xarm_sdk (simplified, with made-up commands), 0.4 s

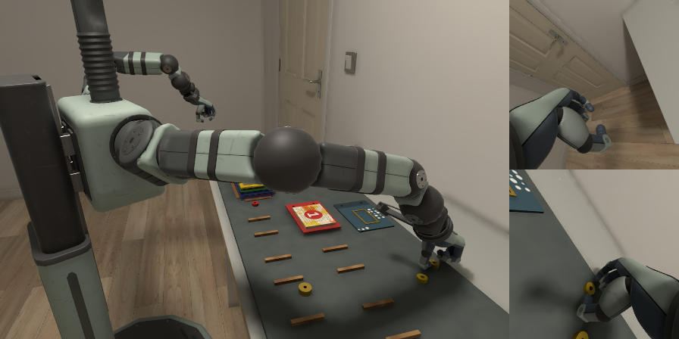R 502 -580 15, 1 0 -100, 97 -24 1, 17, tips 14 19 90, 14 60 91, 5 37 62, -8 34 55. L 502 370 136, 0 0 -100, -99 -17 0, 17, tips 14 -19 90, 14 -60 91, 6 -36 63, -8 -34 56. Base. Camera -121 -791 469, 55 74 -39, 80 -60 -2
right.set_servo_cartesian([502.3, -579.7, 15.0, 179.5, -0.1, 76.2])
right.set_gripper_position(181)
right.move_thumb(13.7, 18.6, 90.4)
right.move_index(13.9, 60.0, 91.2)
right.move_middle(5.4, 36.7, 62.0)
right.move_ring(-8.1, 34.2, 55.2)
left.set_servo_cartesian([501.9, 370.4, 135.7, 180.0, 0.1, -80.1])
left.set_gripper_position(183)
left.move_thumb(13.9, -18.5, 90.1)
left.move_index(13.8, -60.5, 91.4)
left.move_middle(5.7, -36.5, 62.8)
left.move_ring(-8.2, -33.8, 55.6)
base.move(0.0, 0.0, 0.0)

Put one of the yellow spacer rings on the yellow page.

right.set_servo_cartesian([502.8, -579.1, 8.8, 179.4, -0.1, 76.3])
right.set_gripper_position(94)
right.move_thumb(14.7, 23.5, 90.4)
right.move_index(14.3, 53.0, 91.2)
right.move_middle(5.7, 36.8, 62.3)
right.move_ring(-8.1, 33.4, 55.5)
left.set_servo_cartesian([501.6, 370.3, 135.8, 180.0, 0.0, -80.1])
left.set_gripper_position(187)
left.move_thumb(13.9, -18.3, 90.1)
left.move_index(13.6, -60.5, 91.3)
left.move_ring(-8.3, -33.8, 56.0)
base.move(-0.1, 0.1, 0.0)
